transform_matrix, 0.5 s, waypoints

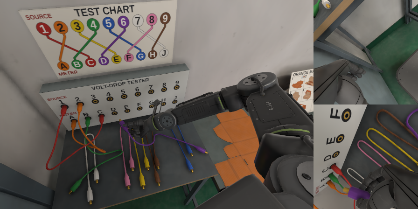R 511 -75 1041, 37 92 7, 19 0 -98, 14, tips 12 26 104, 20 52 105, 5 53 104, -9 36 47, -18 35 43. L 124 222 793, -34 7 -94, -94 4 34, 81, tips 13 10 103, 18 -89 104, 3 -90 105, -11 -90 102, -24 -88 86. Base. Head -26 47. Camera 123 -36 1574, 61 -30 -73, -43 -90 0
right matrix: 0.907 0.194 0.375 0.511 -0.382 -0.002 0.924 -0.075 0.180 -0.981 0.072 1.041; gripper: 0.014; thumb: 0.012 0.026 0.104; index: 0.020 0.052 0.105; middle: 0.005 0.053 0.104; ring: -0.009 0.036 0.047; little: -0.018 0.035 0.043
left matrix: -0.060 -0.938 -0.341 0.124 -0.997 0.039 0.066 0.222 -0.048 0.343 -0.938 0.793; gripper: 0.081; thumb: 0.013 0.010 0.103; index: 0.018 -0.089 0.104; middle: 0.003 -0.090 0.105; ring: -0.011 -0.090 0.102; little: -0.024 -0.088 0.086
base: 0.000 0.000 0.000
head: -0.449 0.820

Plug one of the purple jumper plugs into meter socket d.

right matrix: 0.695 -0.034 0.718 0.578 -0.713 0.091 0.695 -0.045 -0.089 -0.995 0.039 0.985; gripper: 0.000; thumb: 0.016 0.050 0.094; index: 0.018 0.041 0.101; middle: 0.005 0.041 0.099
left matrix: -0.060 -0.938 -0.341 0.124 -0.997 0.040 0.064 0.222 -0.046 0.344 -0.938 0.792
